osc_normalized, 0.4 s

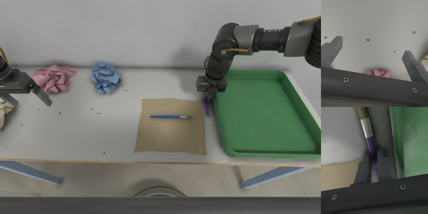R 558 -204 14, 0 0 -100, -2 -100 0, 12. L 445 451 137, 0 0 -100, 0 100 0, 110. Base. Head 0 55. Camera 122 0 569, 57 0 -82, 0 -100 0

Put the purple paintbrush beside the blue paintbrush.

[-0.017, 0.048, 0.177, 0.001, -0.001, 0.057, 0.83, 0.000, 0.000, 0.000, 0.000, 0.000, 0.000, -1.00, 0.000, 0.000, 0.000, 0.000, 0.000]
